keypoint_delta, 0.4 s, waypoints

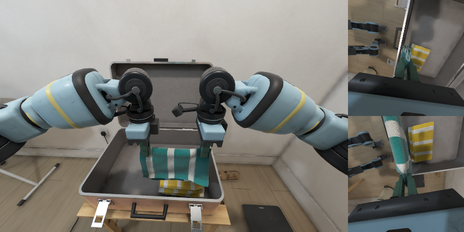R 92 296 235, 0 100 -9, 2 9 100, 9. L -88 300 241, -1 100 -10, 2 10 100, 9. Base. Head 0 34. Camera 660, 0 57 82, 100 0 0

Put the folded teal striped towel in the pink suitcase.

R501548499499501506499500497 L500548498499499498499501507 B500500500
